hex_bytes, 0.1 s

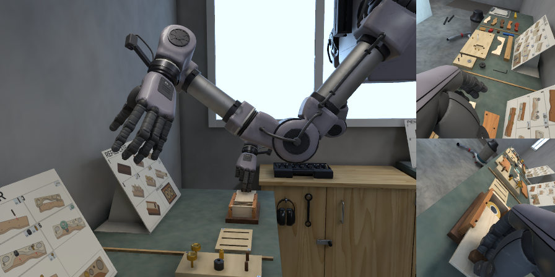R 148 375 1336, -17 98 -1, -17 -4 -99, 8, tips 15 34 124, 21 56 126, 5 57 125, -12 43 55, -28 40 51. L -162 73 613, -64 77 -3, -35 -25 90, 96, tips 15 12 123, 26 -105 124, 5 -106 125, -16 -106 122, -40 -102 103. Base. Camera 439, 0 13 99, 100 2 0

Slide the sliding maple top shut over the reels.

7FD876804800800800FFF800800800800800800800800800800800800800800800800800800800800800000800800800800800800800800800800800800800800800800800800
